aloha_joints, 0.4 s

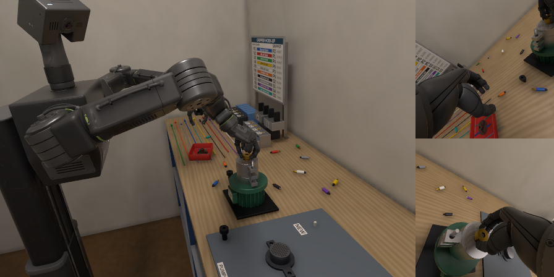R joints 108 6 -121 89 73 -75 116, 563 -4 189, 0 1 -100, 87 -49 0, 21, tips 10 22 104, 20 56 105, 5 56 104, -8 35 48, -18 34 43. L joints 110 78 -111 133 60 -67 63, 452 274 240, 0 0 -100, -100 -1 0, 32, tips 12 -17 104, 20 -61 105, 5 -62 105, -8 -34 56, -18 -33 50. Torso joints 831. Base. Camera 285 -818 604, 17 91 -37, 97 -22 -9
[1.924, 1.354, -1.929, 2.322, 1.051, -1.166, 1.094, 0.39, 0.012, -0.017, 0.104, 0.020, -0.061, 0.105, 0.005, -0.062, 0.105, -0.008, -0.034, 0.056, -0.018, -0.033, 0.050, 1.877, 0.101, -2.107, 1.551, 1.273, -1.314, 2.032, 0.26, 0.010, 0.022, 0.104, 0.020, 0.056, 0.105, 0.005, 0.056, 0.104, -0.008, 0.035, 0.048, -0.018, 0.034, 0.043, 0.831, 0.000, 0.000, 0.000]

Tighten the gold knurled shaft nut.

[1.924, 1.353, -1.929, 2.324, 1.050, -1.167, 1.097, 0.39, 0.013, -0.017, 0.104, 0.020, -0.061, 0.105, 0.005, -0.062, 0.105, -0.008, -0.034, 0.056, -0.018, -0.033, 0.049, 1.883, 0.306, -2.108, 1.710, 1.101, -0.912, 1.480, 0.35, 0.011, 0.018, 0.103, 0.020, 0.062, 0.105, 0.005, 0.060, 0.104, -0.008, 0.034, 0.048, -0.018, 0.033, 0.044, 0.832, 0.000, 0.000, 0.000]
